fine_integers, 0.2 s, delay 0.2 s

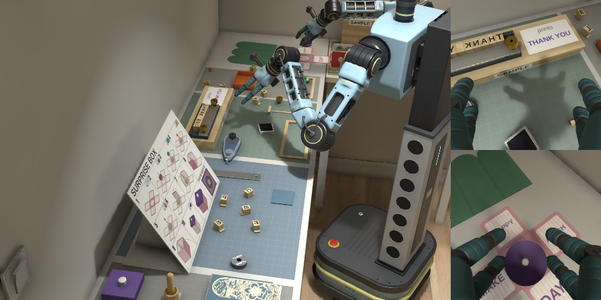R 614 -325 100, 62 -10 -78, -16 -99 0, 43, tips 19 -30 131, 19 30 131, -19 32 132, -19 -32 132. L 471 291 152, 64 9 -77, 14 -99 0, 112, tips 19 66 131, 19 -66 131, -19 -66 131, -19 66 131. Base. Camera -644 1845 1208, 51 -64 -57, -79 -62 0
61447,-32481,9973,29064,-2311,10297,4324,1857,-2971,13125,1857,2973,13139,-1857,3181,13165,-1857,-3212,13177,47136,29102,15166,-29042,-2068,-10570,11170,1856,6608,13105,1857,-6612,13102,-1857,-6612,13102,-1857,6611,13102,0,0,0

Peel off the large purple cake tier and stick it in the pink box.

62132,-32726,5485,29000,-2311,10367,4253,1857,-2941,13123,1857,2925,13137,-1857,2278,12965,-1857,-2309,12977,47119,29126,15162,-29046,-2074,-10580,11170,1856,6612,13103,1857,-6616,13100,-1857,-6616,13100,-1857,6616,13100,2,-2,0
